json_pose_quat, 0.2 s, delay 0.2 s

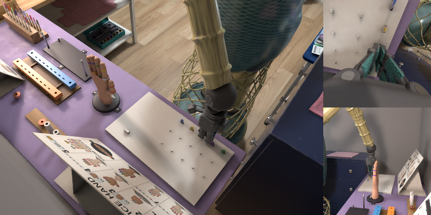R 524 225 861, 0 0 -100, -100 -2 0, 4. Camera 952 375 1628, -44 -37 -82, -67 74 2
{"arm": {"position": [0.524, 0.225, 0.861], "rotation": [0.000, -0.715, 0.699, 0.001], "gripper": 0.004}}

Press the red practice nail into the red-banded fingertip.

{"arm": {"position": [0.524, 0.225, 0.868], "rotation": [0.001, -0.716, 0.699, 0.001], "gripper": 0.000}}
